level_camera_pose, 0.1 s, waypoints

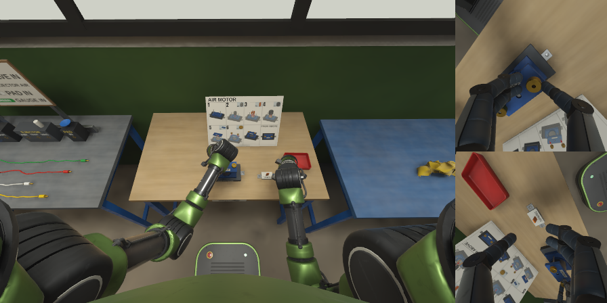R 238 751 365, 1 95 30, -47 27 -84, 47, tips 0 -33 146, 12 32 146, -12 32 146. L -55 819 425, 0 100 0, -67 0 74, 29, tips 0 24 145, 12 -22 146, -12 -22 147. Base. Head 0 58. Camera 927, 0 85 53, 100 0 0
R560688341501595530453527416047t500500500i500500500m500500500 L486705356500600500433500574029t500500500i500500500m500500500 B500500500 E500500

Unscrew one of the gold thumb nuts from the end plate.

R560688341501595530453527416046t500503500i500498500m500498500 L486705356499600500434500575015t500496499i500502500m500503500 E497500
